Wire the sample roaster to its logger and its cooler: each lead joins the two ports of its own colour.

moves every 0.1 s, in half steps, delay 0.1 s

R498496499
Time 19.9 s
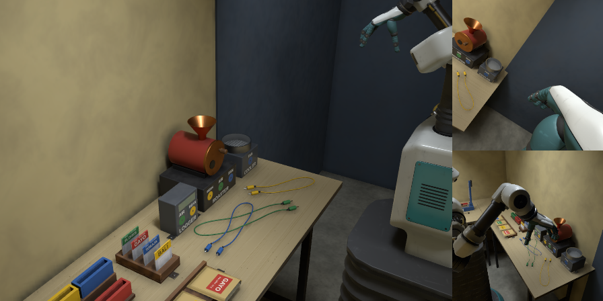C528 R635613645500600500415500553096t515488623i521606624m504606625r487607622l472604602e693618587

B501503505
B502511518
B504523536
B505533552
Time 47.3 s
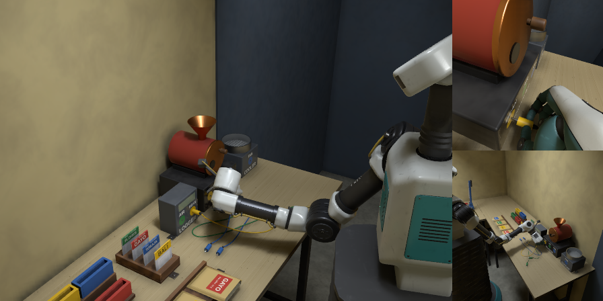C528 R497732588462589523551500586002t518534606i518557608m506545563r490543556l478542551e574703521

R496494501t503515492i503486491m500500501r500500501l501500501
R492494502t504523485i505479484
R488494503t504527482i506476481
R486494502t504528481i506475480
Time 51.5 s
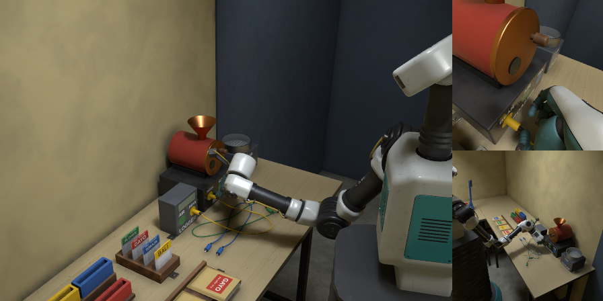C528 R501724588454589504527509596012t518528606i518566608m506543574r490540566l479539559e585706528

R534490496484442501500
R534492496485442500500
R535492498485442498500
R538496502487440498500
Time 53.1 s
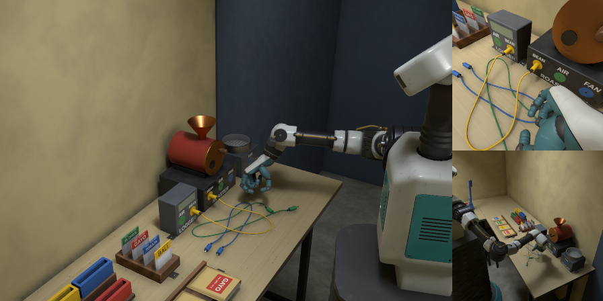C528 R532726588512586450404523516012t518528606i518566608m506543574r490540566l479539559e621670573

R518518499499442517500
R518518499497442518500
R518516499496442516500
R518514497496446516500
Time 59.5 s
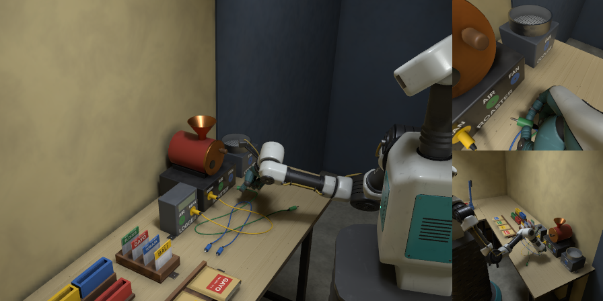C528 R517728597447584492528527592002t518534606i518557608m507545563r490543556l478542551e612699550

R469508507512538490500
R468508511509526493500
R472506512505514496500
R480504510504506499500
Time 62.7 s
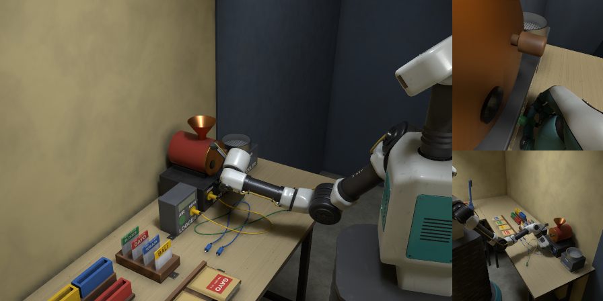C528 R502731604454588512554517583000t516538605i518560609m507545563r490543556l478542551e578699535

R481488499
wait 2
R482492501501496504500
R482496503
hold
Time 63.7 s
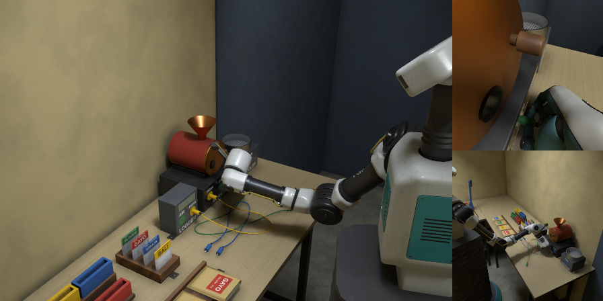C528 R502732604453587511552517584000t516538605i518560608m507545563r490543556l478542551e579699535

R508496498
hold
R506494498
hold
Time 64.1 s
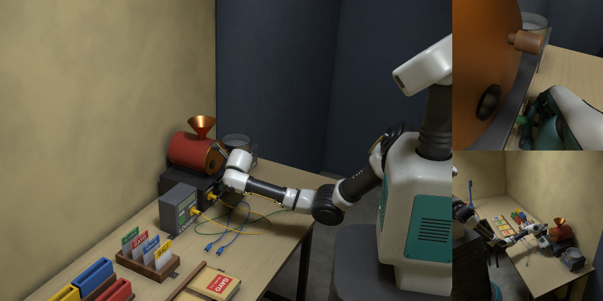C528 R503732604453587511551517584000t518538606i518560608m507545563r490543556l478542551e581700536

hold
Rt502519487i505477485
Rt501507496i502491496
Rt500499500i500501500
Rt500498500i499504500
Rt500496500i499506499
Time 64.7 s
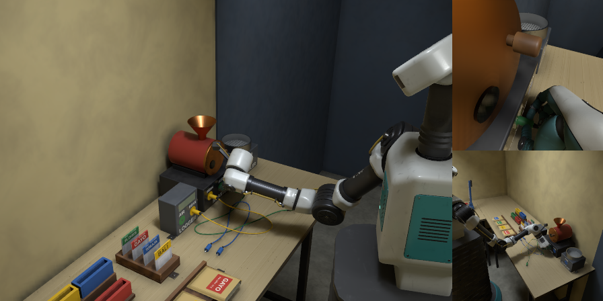C528 R503731604453587511551517584002t518535607i518560609m507545563r490543556l478542551e582700536

Rt500492499i499508499m500499505r500498504l500499503
R502496499t500491499i500504499m500498507r500499504
Rt500495500m500498507r500498506l501498506
Rt500500501i500499500m500500506r500500504l500499503
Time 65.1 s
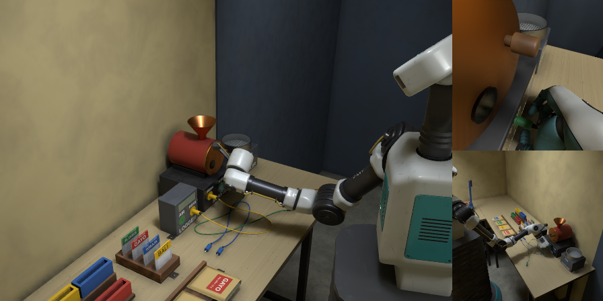C528 R504731604453587511552517584013t518527606i517567608m507544568r490542560l478541553e582700536

Rm500500505
R501494498r500500502l500500502
R503488497
R507482496500498500500
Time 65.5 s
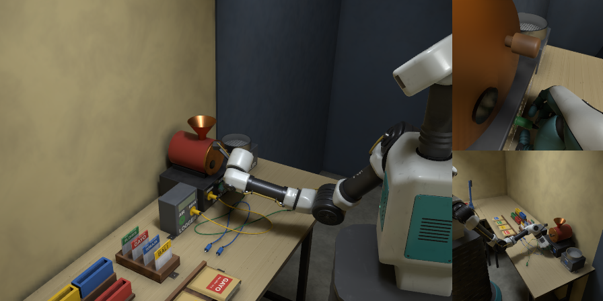C528 R504731604453587511551517584012t518528607i517566608m507543574r490541564l478540557e582700536

R514474490500494500500r500499501l500500502
R518468482502486501500
R526468466502474501500r500499501
R527472451505462503500
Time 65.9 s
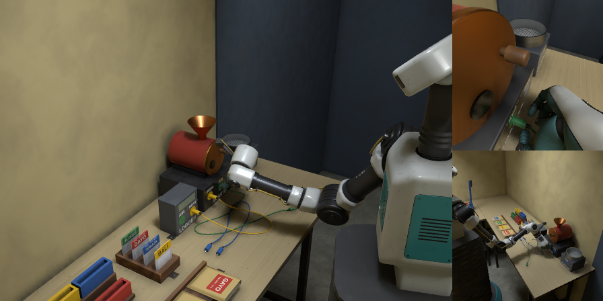C528 R506726602452587509545516588011t518528607i517566608m507543574r490540565l478539559e585701537

R525480435505452503500l501500500
R519486422507444502500
R509492410507440502500
R500496404505440503500
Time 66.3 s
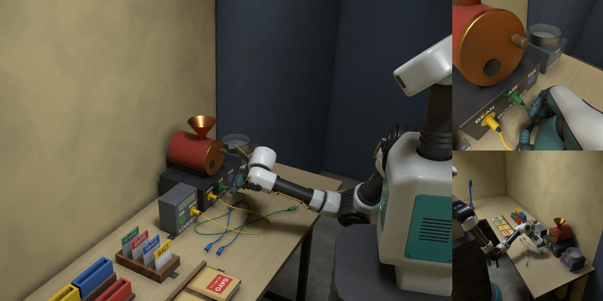C528 R510723587450587495512513598011t518528607i517566608m507543574r490540566l479539559e601706537

R490500401505440503500
R486502400505442503500
R485504398505442503500
R485502398507440502500
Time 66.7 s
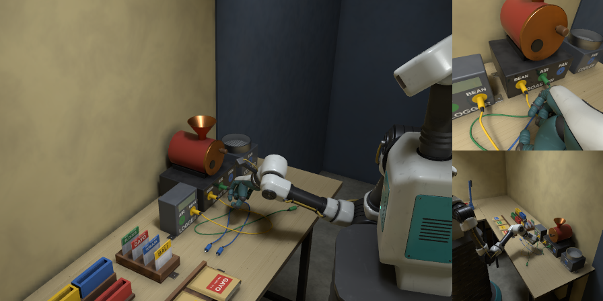C528 R508724567455586478471509595011t518528607i517566608m507543574r490540566l479539559e609709531

R486506402507440502500
R484510409505440503500
R486518421505440503500
R489526434507442502500
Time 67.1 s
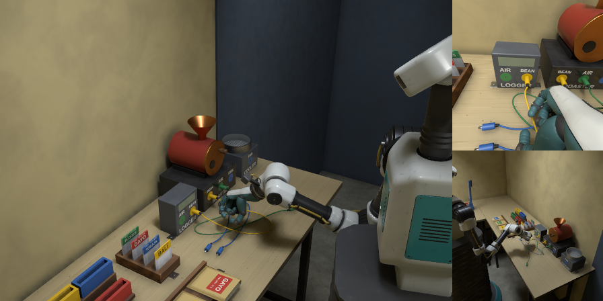C528 R505726547465587465434504575011t518528607i517566608m507543574r490540566l479539559e610713522

R491532448505446503500
R493532462505454503500
R495522476502466501500
R498514484502480499500
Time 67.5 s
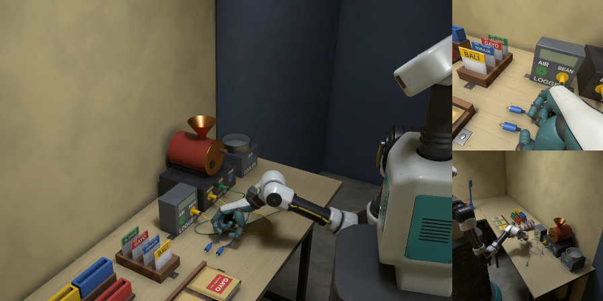C528 R504732537478588458412500548011t518528607i517566608m507543574r490540566l479539559e610713522

R500504492502490499500
hold
hold
R498502492
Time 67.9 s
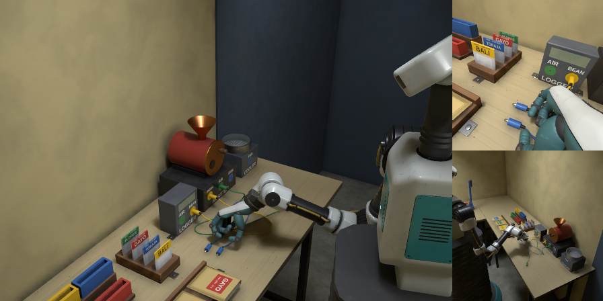C528 R504734536481589458409500541011t518528607i517566608m507543574r490540566l479539559e609713522

R494510485
R490522478498500501500
R489530476
R492532479
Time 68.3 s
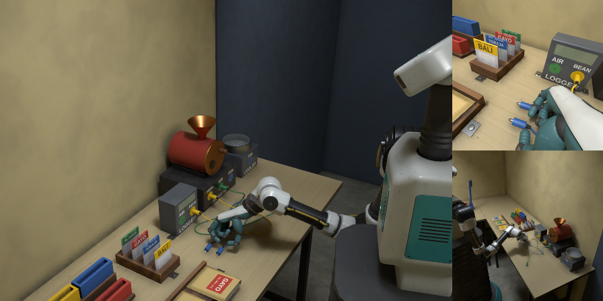C528 R502737533481588457409500541011t518528607i517566608m507543574r490540566l479539559e608713519

R497526488
R501518496
R501508498
hold
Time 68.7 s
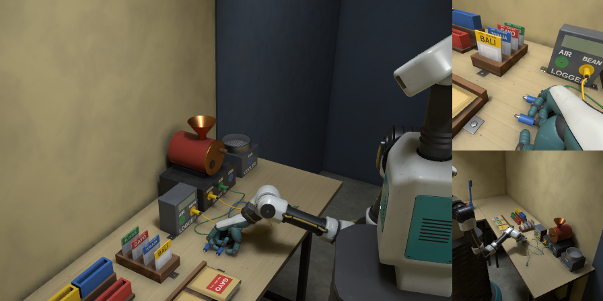C528 R501742531481588457409500541011t518528607i517566608m507543574r490540566l479539559e607714515

hold
hold
Rm499501500
Rt499499500
hold
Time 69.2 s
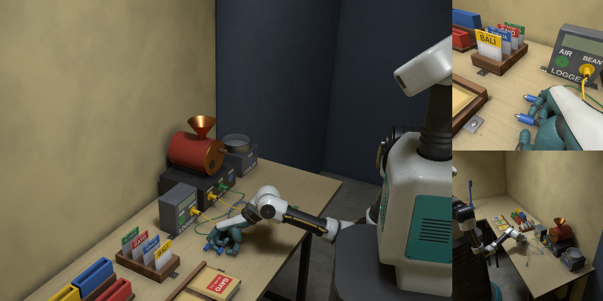C528 R501743531481588457409500541011t518528607i517566608m506543574r490540566l479539559e607714515

Rm500500501
Rt500503500i501496500
R498496501t500505500i500495500
R494494502i500495500
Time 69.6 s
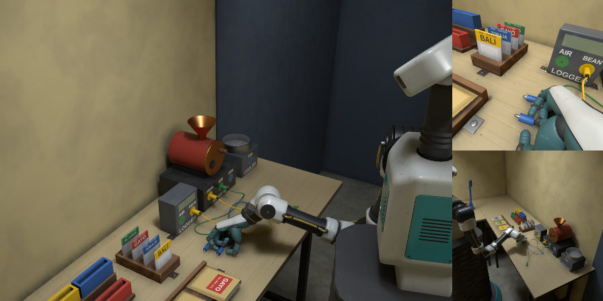C528 R501743531481588457409500541011t517528606i518566608m506544574r490540566l479539559e607714515

R494492502501500502500i500495500
R496494499i501495500
R499498498t500501500i501495500
R499500498t500502500i501494500
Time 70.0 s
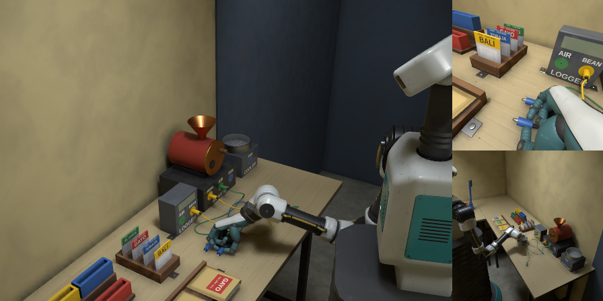C528 R501742532480588457409500541004t517533607i518560608m506544574r490540566l479539559e607714515

Rt500501499i500498499m500500499
R501500498t501504497i501496497m500500497r500501498l500500498
Rt501508496i501493495r500500497
Rt501508496m500500497l500500497
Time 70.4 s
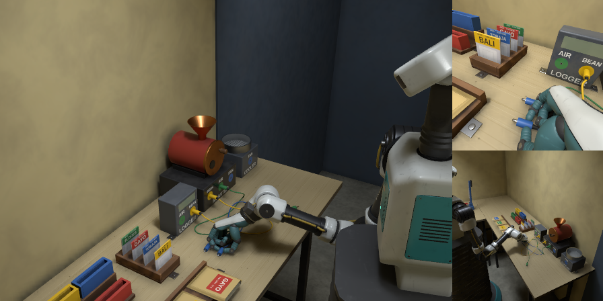C528 R500742532480588457409500541002t517533606i519557608m506544573r490540565l479539559e607714515

Rt501509496i502491495m500500497r500500497
R499496498m500500497r500500497l501501498
R499490498t500508497i501492496m500500497l501501498
R501476502500504500500t500505498i499494498m500500497r499500497l500501498
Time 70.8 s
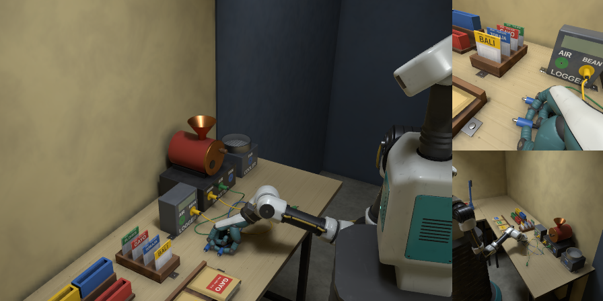C528 R501742531480588457409500541001t518534606i520557608m506544569r491540561l479540556e607714515

R503460512500512500500t500503498i499496498m500500497l500500498
R509446523498522499500m500500497r500501498l500500498
R513438538495534497500l500501498
R518438555495544497500m500501498r500501499
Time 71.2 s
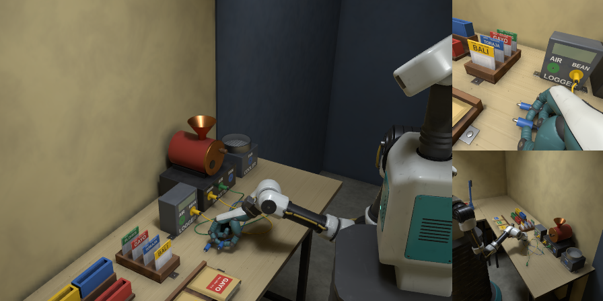C528 R501736534477588458413500549001t517534606i518557608m506544566r490540559l479541553e607714516

R523450572495552497500
R527466586495556497500t501504498i501494497r499501499
R528482598495558497500t501505498l500500499
R530492606495560497500t501506497i502493496m500500499r500501499
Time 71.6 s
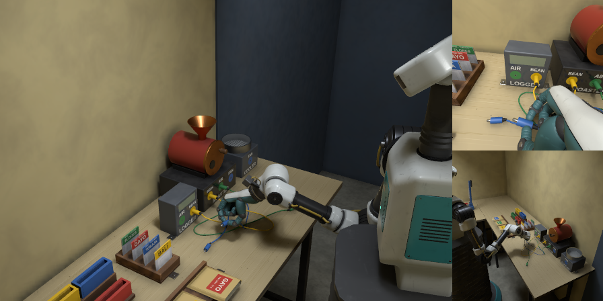C528 R505726548465587465434504575002t518534606i518557608m506545564r490541557l478542552e611712524

R531496608493560498500t500507497i501492496r500501499
R530496606493558498500
R529498608495558497500t500508496
R528498606495558497500t501508496i502491495
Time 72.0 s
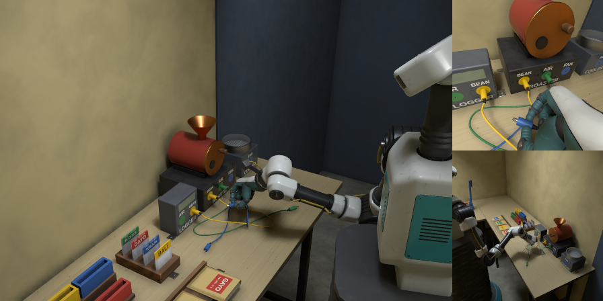C528 R512725571454586478471509595002t518534606i518557608m506545563r490543556l478542551e616707537

R528498604495558497500
R527498602495558497500
R526506597494558495500
R522512590495556497500
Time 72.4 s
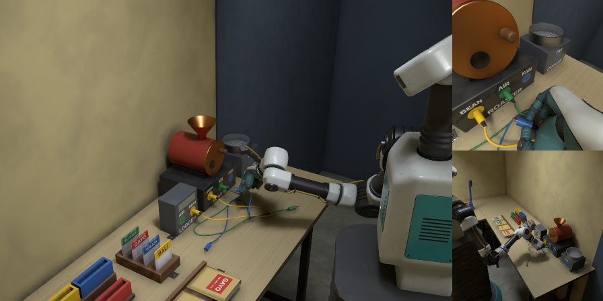C528 R518725594450586494511514598002t518534606i519557608m506545563r490543556l478542551e614701546

R511516576495550497500
R501518562495540497500
R488516545498528499500
R482512530499516498500t500507497i501492496r500501499
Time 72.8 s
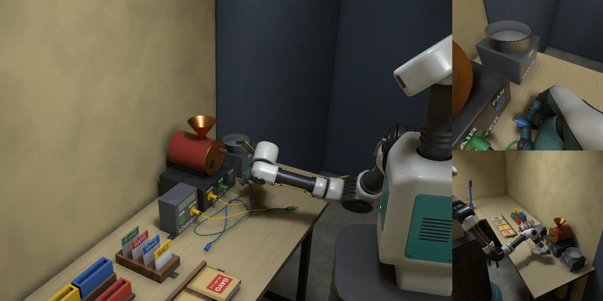C528 R521729611452587507545517588002t518534606i519557608m506545563r490543556l478542551e604699548

R482504518502508499500t500506497i501493496
R488500508t500504498i501496497
Ri501496498
Rt500503499m500500501r500499501
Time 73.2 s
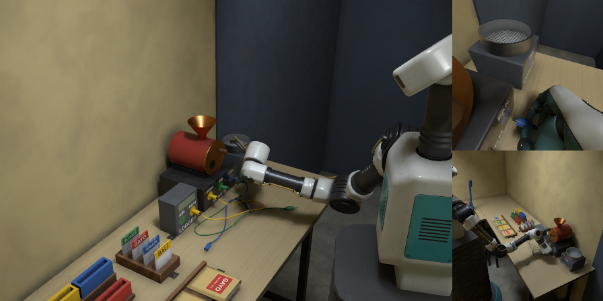C528 R517731616453587511551517584002t518534606i519557608m506545563r490543556l478542551e596698547

Rl501500501
hold
hold
R498496501t500504498
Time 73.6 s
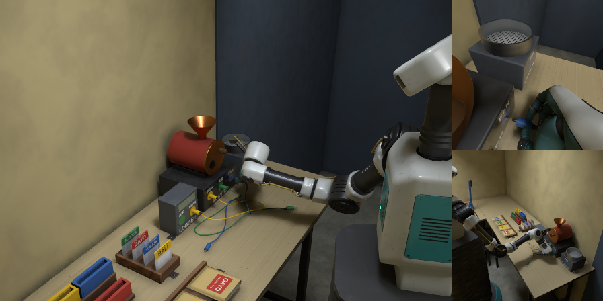C528 R517731616453587511551517584002t518534607i519557608m506545564r490542557l479542552e595698547

R495498504499502498500
R491498507i501495497m500500499r500501499l500500499
R491496505
R493496504t501505498
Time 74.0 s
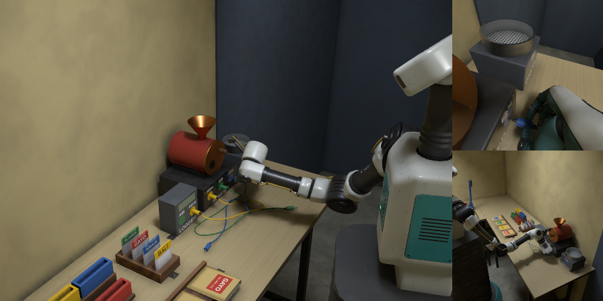C528 R516732617454588511552517584002t518534606i519557608m506545564r490543557l479542552e593698547

R494496502500502500500
R496496501t501505497
R496496501i500494497
hold
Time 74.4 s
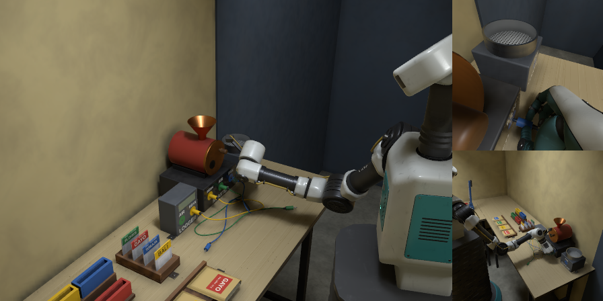C528 R515732618454588511553517583002t518534606i519557608m506545563r490543556l478542551e591697547

Ri501494497
Rt501506497i502493496
Rt501507497i502492496
Rt501508496i501492495
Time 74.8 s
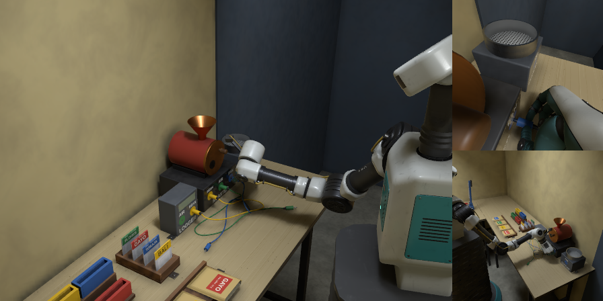C528 R515732618454588511553517583002t518534606i519557608m506545563r490543556l478542551e590697546

Ri501491495
hold
Rt501510495i502490494
R496494501t502518490i503483489m500500501r500499501l500500501
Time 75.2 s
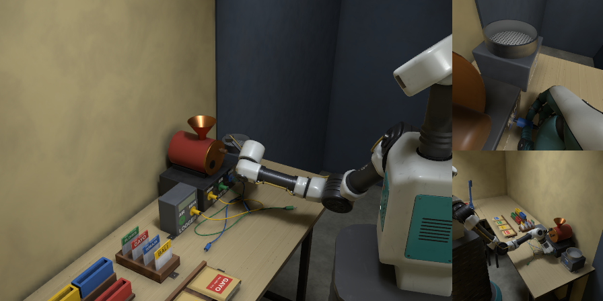C528 R515732618454588512553517583002t518534606i519557608m506545563r490543556l478542551e590697546

R492494500501498502500t504526482i506476480
R488494501t505527481i507475479r499500500
R485494500t505528480i506474478
R483492499500500500500t505527481m500500499l500500499
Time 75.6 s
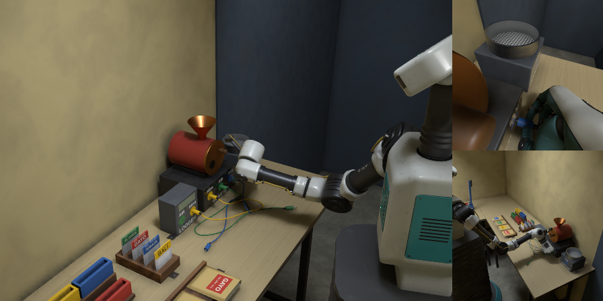C528 R514731619453588511552517584001t517535606i518557608m506545564r490542557l478542552e589697546

R479492500
R475490501
R475490499
R479490498
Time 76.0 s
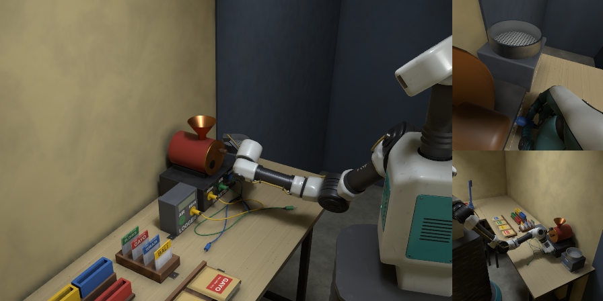C528 R512731619454588511553517583000t517536606i518558609m506545563r489543556l478542551e586696546

hold
hold
R487492499
R495494497501498504500
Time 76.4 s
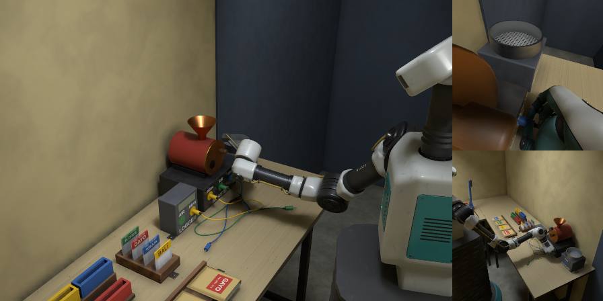C528 R512731619454588511553517583000t516537606i518559609m506545563r489543556l478542551e585696545

R501496498
R506496498
R506496498
hold
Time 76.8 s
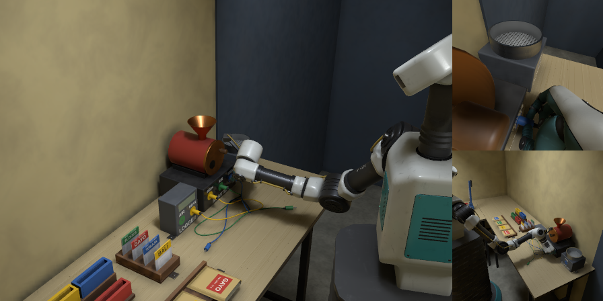C528 R512731619453587511552517584000t517537606i518559609m506545563r489543556l478542551e588697546

R503496497t504522484i506474481m500501499r500501499
Rt503518487i505477485m500501498r500501498l500501499
Rt502514491i504481489
Rt501508496i502490495r500500499
R503496497t500501500i500501500m500499501r500499501l500499501
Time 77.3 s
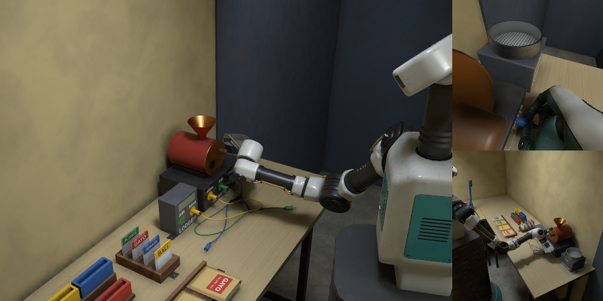C528 R512731619453587511552517584001t517536606i518558609m506546561r490544555l477542550e589697546

R503496497t500499500i500503500
Rt500497500i500505500r500500501
Rt499492500i499508499m500499504r500499502l501499502
Rt499492500m500499506r500499504l501498503
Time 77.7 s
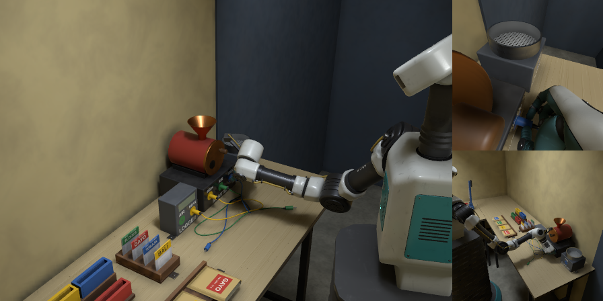C528 R513731619453587511552517584005t518533607i518562609m506545562r490543556l477541551e589697546

Rt500495500i499503499m500500506r500497505l501498505
Rt500499500m500500506r500499506l501500504
R501494498m500500506l501500502
Rt500501500r500500504l501500502
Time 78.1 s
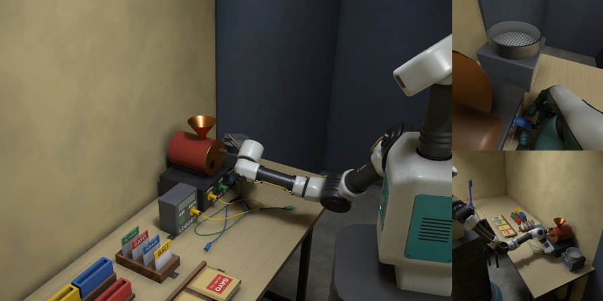C528 R513731619453587511552517584013t517527607i517566608m506544570r490540562l478540556e589697546

R503490497m500500503r500500502l500500502
R506484498r500500502l500500502
R510476493502496499500l500500502
R514470483502488501500
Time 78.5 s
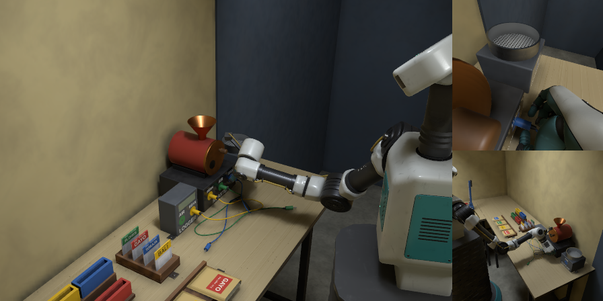C528 R513730619453587511552517584012t517528607i517566608m506544574r490541565l478540558e589697547

R519468465502478501500
R522470446502466501500
R516476425504454501500
R506484411505444503500
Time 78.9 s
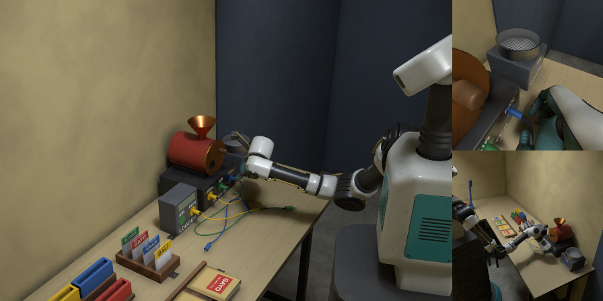C528 R517724611451587504536516592012t517528607i517566608m506544574r490541566l478539559e600698549

R490490399505440503500
R473496393505438503500
R460500389505438503500
R455502388507438502500
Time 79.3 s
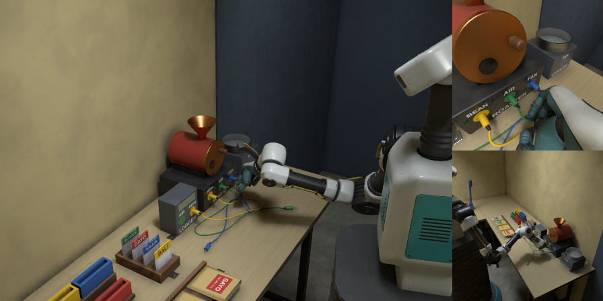C528 R514723590451586487495512599012t517528607i517566608m506544574r490541566l478539559e612701547

R453500389507440504500
R451502387506438505500
R453502393505440503500
R453504393505438503500
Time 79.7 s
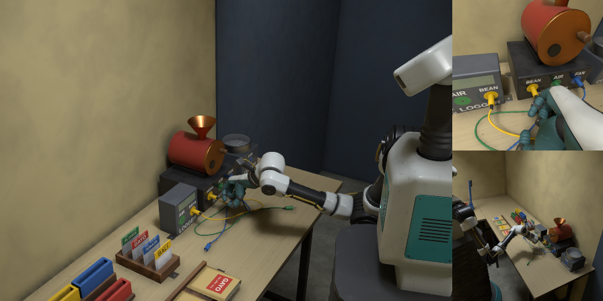C528 R504724567459586471453507588012t517528607i517566608m506544574r490541566l478539559e609707536

R457510400507438502500
R461520414507440502500
R467528428507442502500
R477532448505448503500
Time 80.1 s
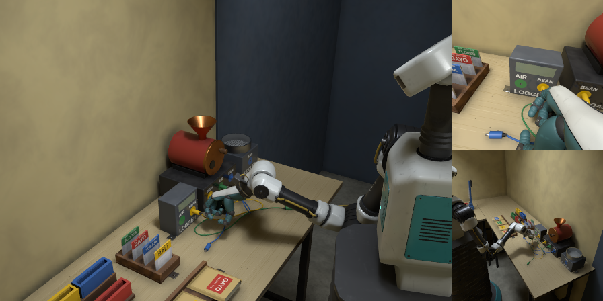C528 R495728547472588460421503561012t517528607i517566608m506544574r490541566l478539559e601711526

R486530465503460503500
R492522479502474501500
R496512487502484501500
hold
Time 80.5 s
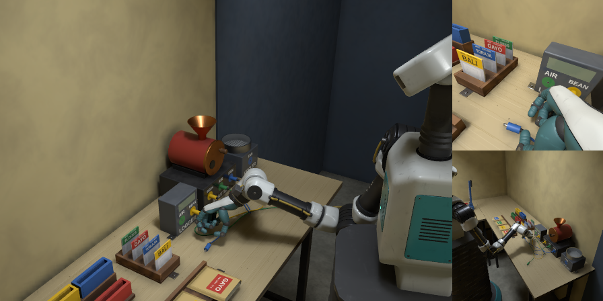C528 R492734541482588457408500539012t517528607i517566608m506544574r490541566l478539559e597710525

hold
hold
R500502494
R498510486
R496524480
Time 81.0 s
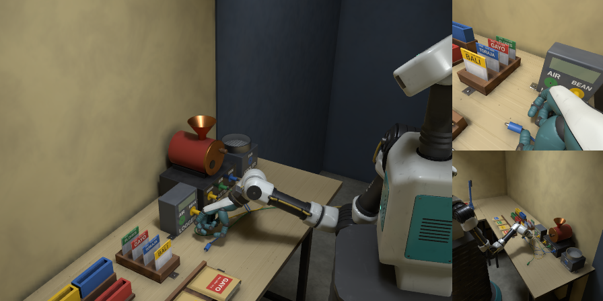C528 R492734540482588457407500537012t517528607i517566608m506544574r490541566l478539559e597710525

R496530478
R498530484499500498500
R499526490
R501516496
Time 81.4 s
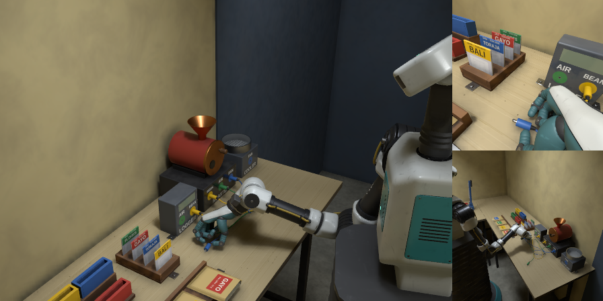C528 R491740536483588456407500537012t517528607i517566608m506544574r490541566l478539559e596711520

R501508498
hold
hold
R501496498t500505500i500495500
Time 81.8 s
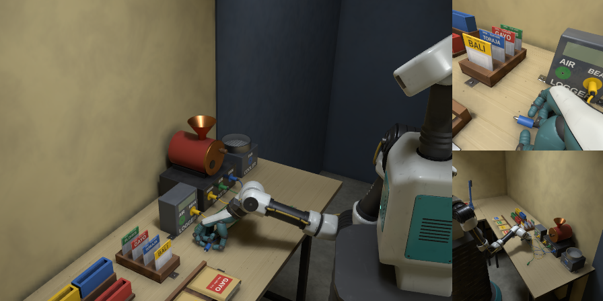C528 R491743536483588456407501537012t517528607i517566608m506544574r490541566l478539559e596712519

R501494498
R499492498i501495500
R499494498i501495500
Rt500501500i501495500
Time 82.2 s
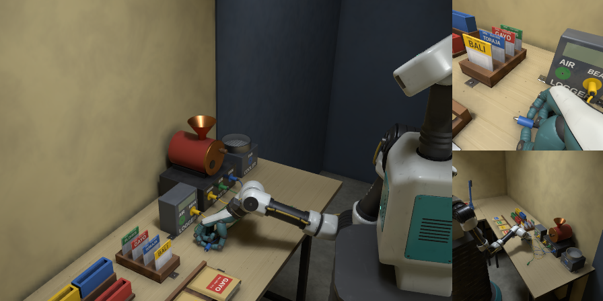C528 R491742536483588456407501537005t517532607i518561608m506544574r490541566l478539559e596712519

R501500498t500501500i500495500
Rt500499499i500499499
Rt501502498i501497498m500500499r500500499
Rt501506496i501494496m500500497r500500497l501500497
